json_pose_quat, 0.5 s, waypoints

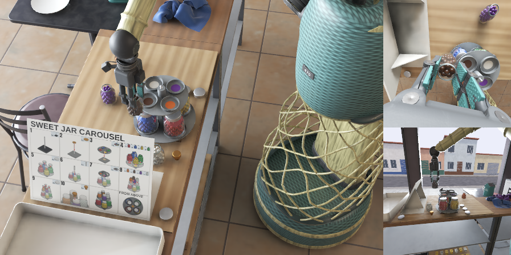R 765 -193 1083, 1 0 -100, -84 -54 -1, 38. Base. Camera 1120 879 2388, -28 -53 -80, -87 50 -3
{"arm": {"position": [0.765, -0.193, 1.083], "rotation": [0.004, -0.878, 0.478, -0.004], "gripper": 0.038}, "base": [0.000, 0.000, 0.000]}

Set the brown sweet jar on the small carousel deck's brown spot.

{"arm": {"position": [0.700, -0.234, 1.083], "rotation": [0.006, -0.878, 0.479, -0.001], "gripper": 0.023}, "base": [0.001, 0.000, 0.000]}
